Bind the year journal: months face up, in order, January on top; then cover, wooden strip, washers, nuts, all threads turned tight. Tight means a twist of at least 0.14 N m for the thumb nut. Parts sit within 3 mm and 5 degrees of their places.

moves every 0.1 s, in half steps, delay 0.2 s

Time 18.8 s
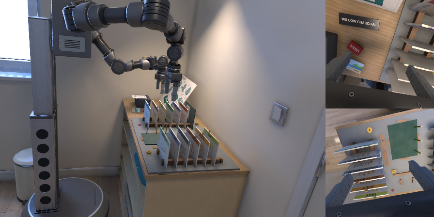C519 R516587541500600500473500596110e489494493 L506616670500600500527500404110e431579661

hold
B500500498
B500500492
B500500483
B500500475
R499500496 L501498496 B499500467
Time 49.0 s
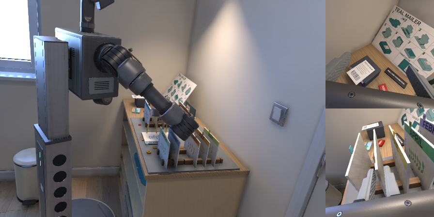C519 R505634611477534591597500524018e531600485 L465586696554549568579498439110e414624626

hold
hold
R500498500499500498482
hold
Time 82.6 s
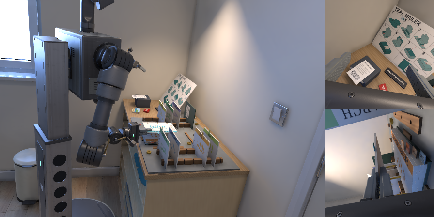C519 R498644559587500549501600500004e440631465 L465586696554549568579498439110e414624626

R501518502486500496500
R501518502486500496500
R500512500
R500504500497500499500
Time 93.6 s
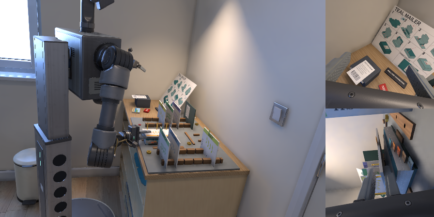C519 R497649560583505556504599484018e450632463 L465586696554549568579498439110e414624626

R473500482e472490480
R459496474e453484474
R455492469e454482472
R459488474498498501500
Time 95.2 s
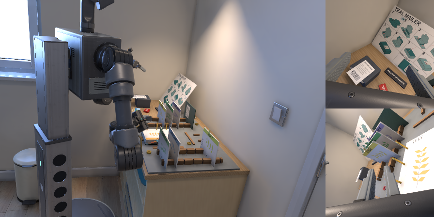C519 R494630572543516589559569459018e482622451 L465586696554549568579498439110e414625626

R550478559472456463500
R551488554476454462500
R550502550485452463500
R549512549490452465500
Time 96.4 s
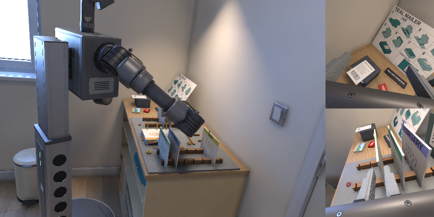C519 R519632607478534591597500524018e535593482 L465586696554549568579498439110e414624626

R496506518
hold
R500500500
hold
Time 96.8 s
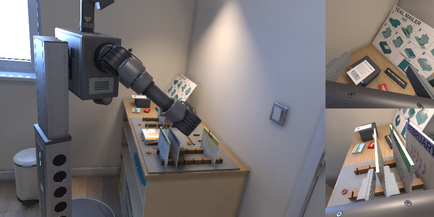C519 R516635615477534591597500524018e534597490 L465586696554549568579498439110e414624626

R500500500499500498482
hold
R500500500500500500500
hold
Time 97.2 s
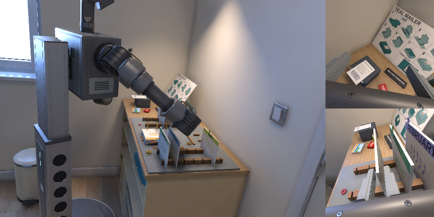C519 R516635615478535591597500524018e534597490 L465586696554549568579498439110e414624626

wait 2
R500496500
R500480500
R500458500
R500434500
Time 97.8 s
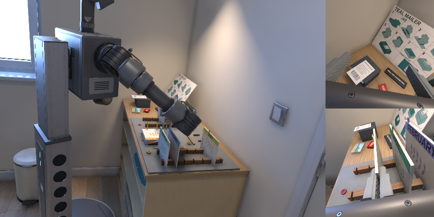C519 R516635615478535591597500524004e534596490 L465586696554549568579498439110e414625626

R499418498503500501500
R493418492508506510500
R489430481511516519500
R486446471517522530500e483516453
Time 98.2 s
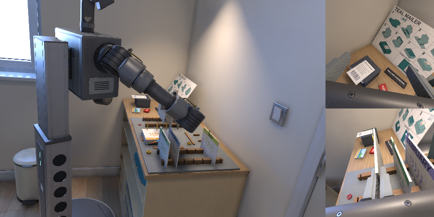C519 R517622615478534591597500523004e537591489 L465586696554549568579498439110e414624626

R483458464521528535500
R478470457525532540500
R477480453526534544500
R478492449527536546500
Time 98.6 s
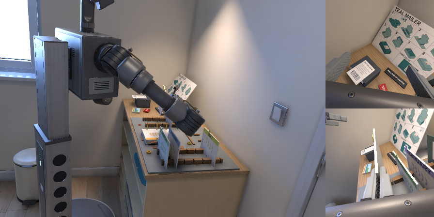C519 R514610609487521597598518509004e534594479 L465586696554549568579498439110e414624626

R479502446527538546500
R479514442527538548500
R479522440527538546500
R478532438528538543500
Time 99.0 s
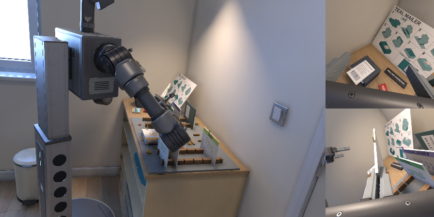C519 R509607598510501599586550491004e518608468 L465586696554549568579498438110e414624626

R477540436528538543500
R477546434528538543500
R477550434528540543500e371540488
R478554438527540541500e376530497
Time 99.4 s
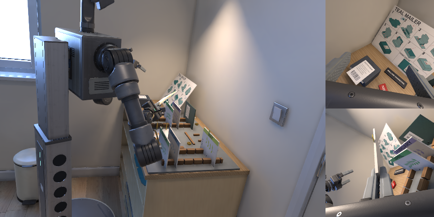C519 R505614584538491592560578483004e492623460 L465586696554549568579498439110e414624626

R479558440527538541500
R479558442525536540500
R481558447523534536500
R484554455519530531500
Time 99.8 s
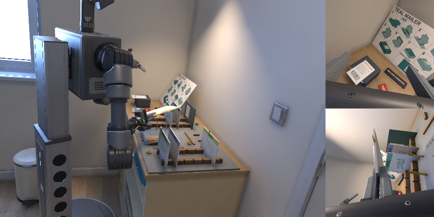C519 R501625570566491575527595488004e466629458 L465586696554549568579498439110e414624626

R486546467515524524500
R493536481509514514500
R498524494504504505500
R500514500
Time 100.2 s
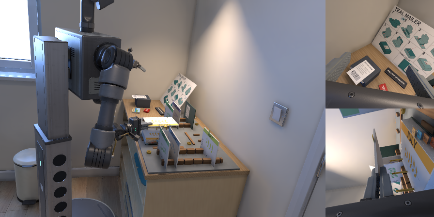C519 R497637560582499557502600498004e447630460 L464586696554549568579498439110e414624626

R501508502
hold
hold
hold
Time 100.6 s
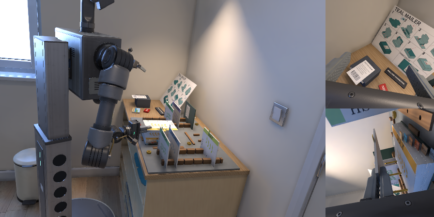C519 R497641559583500556500600500004e445630461 L465586696554549568579498439110e414624626

R500504500
R500510500
R500514500502498499500
R500516500500498500500
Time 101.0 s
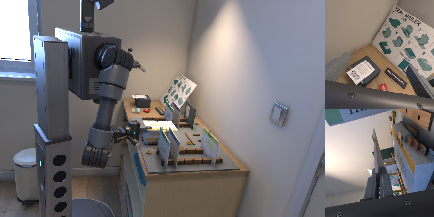C519 R497641560583500556500600500004e445630461 L465586696554549568579498439110e414624626

R500516500495500498500
R500514500489500498500
R500514500486500496500
R499512503486500496500
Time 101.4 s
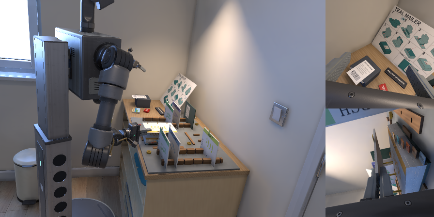C519 R497645560583501556501600498004e446630461 L465586696554549568579498439110e414624626

R499512503486500496500
R499512503486500496500
hold
R500502500
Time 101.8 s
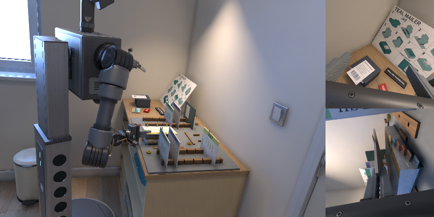C519 R497648560583505556503599487004e445631462 L465586696554549568579498439110e414624626

hold
hold
R500500500500500500514
hold
hold
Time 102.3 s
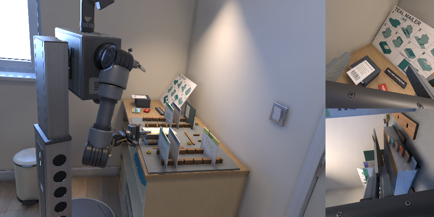C519 R497648560583506556504599484004e445631462 L465586696554549568579498439110e414624626

hold
hold
R494500496497500503500
R487500492494500508500
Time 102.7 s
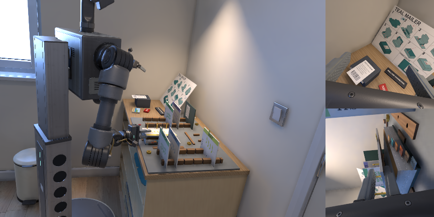C519 R497648560583506556504599484018e445631462 L465586696554549568579498439110e414624626

R473500482494500508500
R459498474
R455492469e476486474
R460484470501498497500e486484471
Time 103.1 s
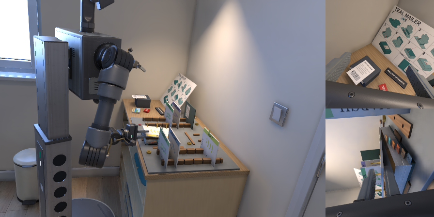C519 R493648557582511556499598481018e443630460 L465586696554549568579498439110e414624626

R479466465499490490500e512478451
R501448460493482481500e549468428
R521430452491472474500e589454409
R536418447489466468500e623434397
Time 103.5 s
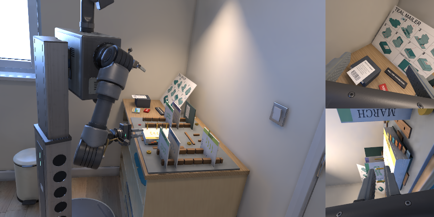C519 R486643550580508559505598480018e441626452 L464586696554549568579498439110e414624626

R552412443487460462500
R563410444484458461500
R574410444482456460500
R579418447481456458500
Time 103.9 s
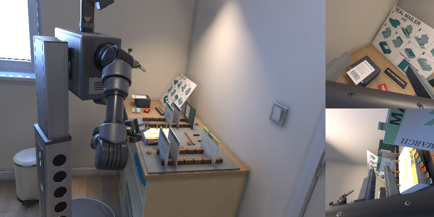C519 R495625538562497578534591476018e465612431 L465586695554549568579498438110e414624626

R588430450479456459500
R595446452479458459500
R604470453483458457500
R609494455487458456500
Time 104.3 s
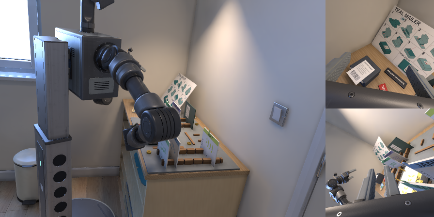C519 R513609527532496595566572481018e503573419 L465586695554549568579498439110e414624626

R614516456491458457500
R616530457491460457500
R617542459490466459500
R613546460489472462500
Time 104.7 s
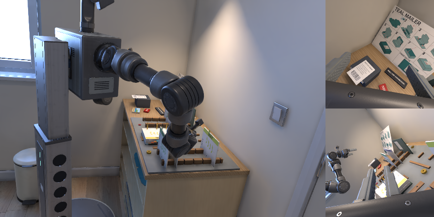C519 R537609517499499600589545501018e517550423 L464586696554549568579498439110e414624626

R601544467488480466500
R587540471487486470500
R581540476486490473500
R576540482484494474500
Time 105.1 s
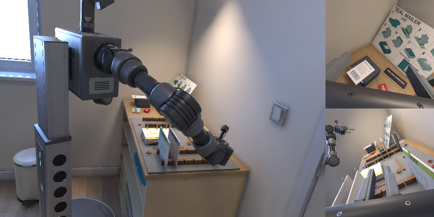C519 R560618509481510598596521516018e517563426 L465586696554549568579498439110e414624626

R571542486482496474500
R561540498480494479500
R552534509479492482500
R533528527483494487500
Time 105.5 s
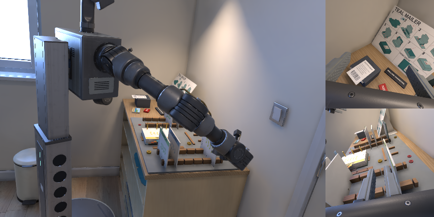C519 R576627505479524595598505520018e525567436 L465586696554549568579498439110e414624626

R506524547
R489522553
R487516543
R492508526
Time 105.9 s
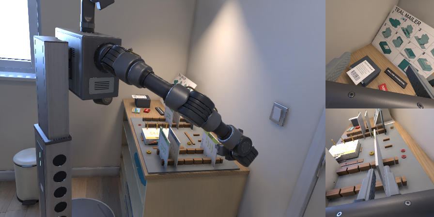C519 R581633511478534591597500524018e533567446 L465586696554549568579498439110e414624626

R498504511
hold
hold
R500498500500500500482
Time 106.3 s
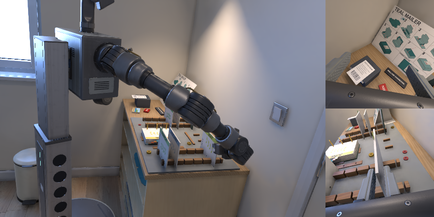C519 R579635517478534591597500523018e533568447 L465586696554549568579498439110e414624626

hold
hold
hold
hold
hold
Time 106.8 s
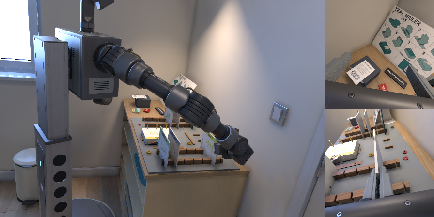C519 R579635517478534591597500523004e533568447 L465586696554549568579498439110e414624626

hold
R500488500
R498468501
R500442500
R499420498
R487414507510500509500
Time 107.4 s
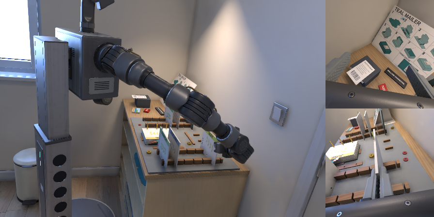C519 R579632518478534591597500524004e533566446 L465586696554549568579498439110e414624626

R472422516521502522500
R455434524528504532500
R444442526528506539500
R432450530527510541500
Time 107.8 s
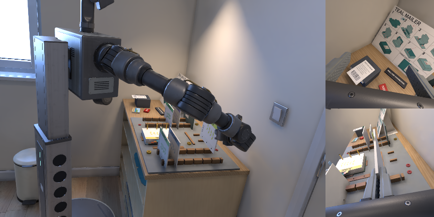C519 R576615519476527593597506523004e530560439 L464586696554549568579498439110e414624626

R422452536526516544500
R412456539524520545500
R400462542523526547500
R391468545522532551500
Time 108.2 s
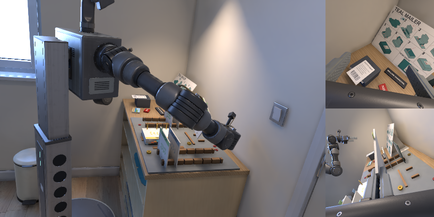C519 R562604526480502598593531519004e522563431 L465586696554549568579498439110e414624626

R389478546519534553500
R387490546516534552500e483536495
R388506548515536550500
R394520548515536548500
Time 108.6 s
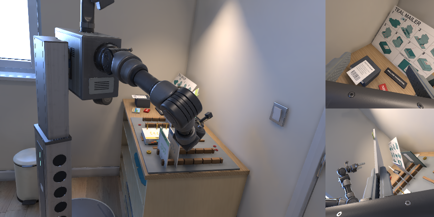C519 R540597535506484599579561505004e517561426 L465586696554549568579498439110e414624626

R400542548517538547500
R408562547518540546500
R419582548518540545500
R431596545517540543500
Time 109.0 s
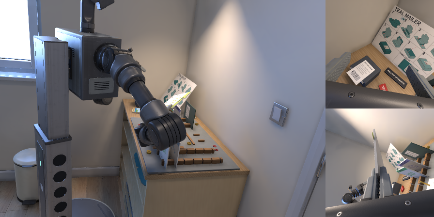C519 R518602545540482590552585495004e506588429 L465586696554549568579498439110e414625626

R445602543516540541500e346620599
R456602537514538540500
R466592531511532532500
R474578524509526525500e387532565
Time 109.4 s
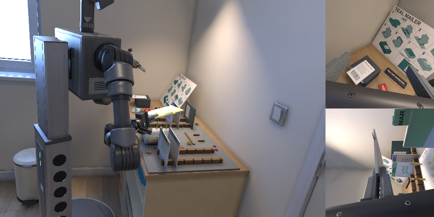C519 R503622555570489571520598496004e472623447 L464586696554549568579498439110e414624626

R488554513505514515500e421512534
R495532504e461502510
R501514497
R501508497
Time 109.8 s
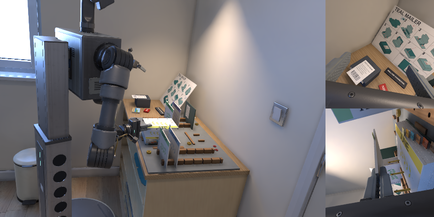C519 R497638560583499556501600500004e449631461 L464586696554549568579498439110e414624626

R500502500500500500500
hold
hold
hold
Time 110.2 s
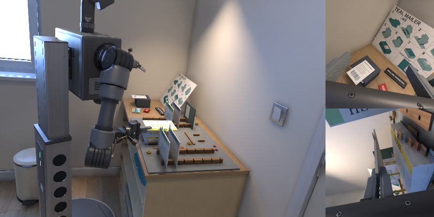C519 R497641559583500556500600500004e448631461 L465586696554549568579498439110e414625626

R502504499
R502508499
R502512499
R500514500
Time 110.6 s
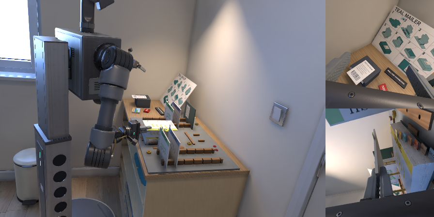C519 R497641560583500556500600500004e448631461 L465586696554549568579498439110e414625626

R500516500493502498500
R500516500483502495500
R500516500479500495500
R499514503479500495500
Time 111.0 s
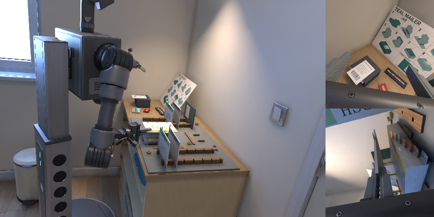C519 R497644560583501556500600498004e447631462 L465586696554549568579498439110e414625626

R499510503486500496500
hold
R500500500
hold
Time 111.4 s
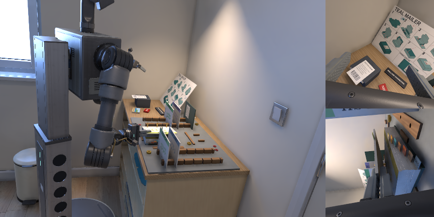C519 R497647560583505555504599484004e447631463 L465586696554549568579498439110e414625626

R500500500500500500514
hold
hold
hold
hold
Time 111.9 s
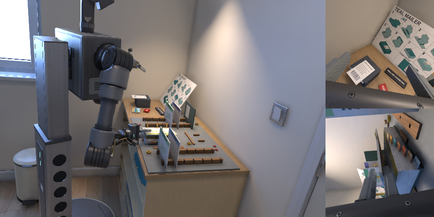C519 R497647560583506555504599484018e447631462 L465586696554549568579498439110e414625626

R494500496498500505500
R486500490494500508500
R473500482496500508500
R461498473499500503500
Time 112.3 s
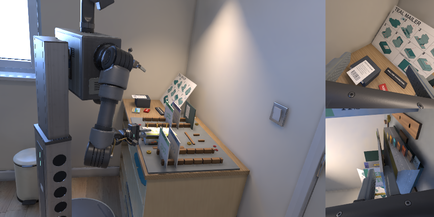C519 R497647560583507555502599483018e447631462 L465586696554549568579498439110e414625626

R455492469
R457486475499498498500
R473478490493490492500
R491468510486480486500
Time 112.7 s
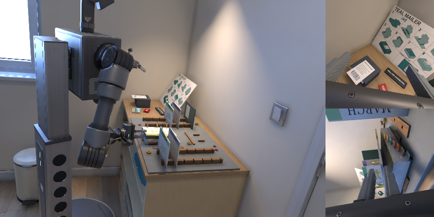C519 R489647555583511555499598481018e441628457 L465586696554549568579498439110e414625626

R506460528480472479500
R518456540476466474500e584498485
R526452550470462470500e605498491
R534452556468460469500
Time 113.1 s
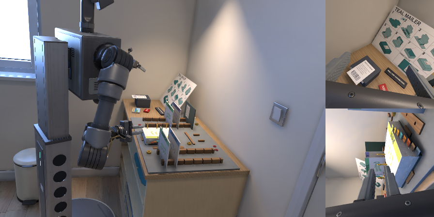C519 R486640556576509564511596473018e446627452 L464586696554549568579498439110e414625626

R539454563467458467500
R544456565467458467500
R549458566467458465500
R550462565468458464500
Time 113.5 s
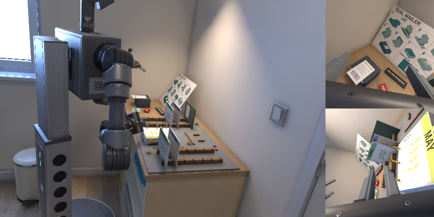C519 R493630568557510582542581460018e470626452 L465586696554549568579498439110e414624626

R555468566468456464500
R557476560468456464500
R562488557472456461500
R565500553478454461500
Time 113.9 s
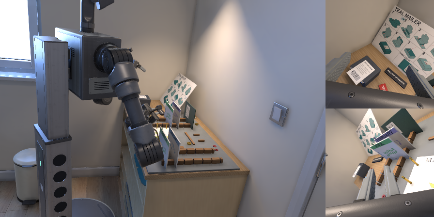C519 R503622582533519592574556462018e501617458 L465586696554549568579498439110e414624626

R569512550483452464500e600404537
R568524548488450466500e574424542
R563532546493450468500
R555534547494454472500
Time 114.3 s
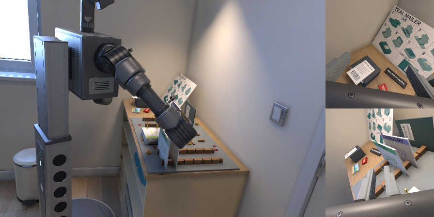C519 R517621594509529595595525483018e528596466 L465586696554549568579498439110e414625626

R542536547496460478500
R531534551498468484500
R510530554499482490500
R495524557
